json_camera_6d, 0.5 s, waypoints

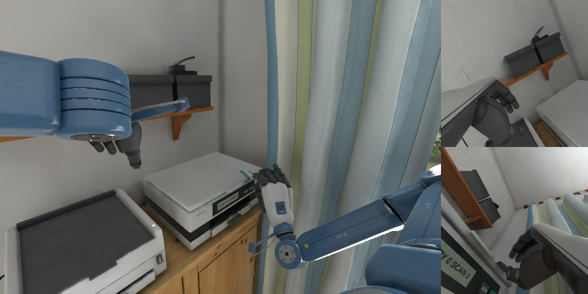R 148 140 799, -19 -28 94, 0 -96 -29, 21, tips 22 46 175, 30 88 177, 6 89 177, -17 92 173, -39 139 150. L -221 15 497, -9 64 76, 53 68 -51, 40, tips 21 -36 177, 30 -97 178, 6 -97 178, -18 -98 173, -39 -101 155. Camera 587, 0 -94 -33
{"right": {"position": [0.148, 0.140, 0.799], "rotation": [-0.982, 0.058, -0.182, -0.003, -0.958, -0.288], "gripper": 0.021, "thumb": [0.022, 0.046, 0.175], "index": [0.030, 0.088, 0.177], "middle": [0.006, 0.089, 0.177], "ring": [-0.017, 0.092, 0.173], "little": [-0.039, 0.139, 0.150]}, "left": {"position": [-0.221, 0.015, 0.497], "rotation": [0.846, -0.350, 0.403, 0.525, 0.680, -0.512], "gripper": 0.040, "thumb": [0.021, -0.036, 0.177], "index": [0.030, -0.097, 0.178], "middle": [0.006, -0.097, 0.178], "ring": [-0.018, -0.098, 0.173], "little": [-0.039, -0.101, 0.155]}}

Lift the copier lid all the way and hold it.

{"right": {"position": [0.137, 0.129, 0.834], "rotation": [-0.982, 0.058, -0.182, -0.003, -0.958, -0.288], "gripper": 0.016, "thumb": [0.022, 0.051, 0.174], "index": [0.030, 0.084, 0.177], "middle": [0.006, 0.087, 0.177], "ring": [-0.017, 0.091, 0.173], "little": [-0.040, 0.128, 0.154]}, "left": {"position": [-0.221, 0.015, 0.498], "rotation": [0.845, -0.350, 0.403, 0.526, 0.679, -0.512], "gripper": 0.040, "thumb": [0.022, -0.035, 0.177], "index": [0.030, -0.097, 0.178], "middle": [0.005, -0.097, 0.178], "ring": [-0.018, -0.098, 0.173], "little": [-0.039, -0.101, 0.155]}}
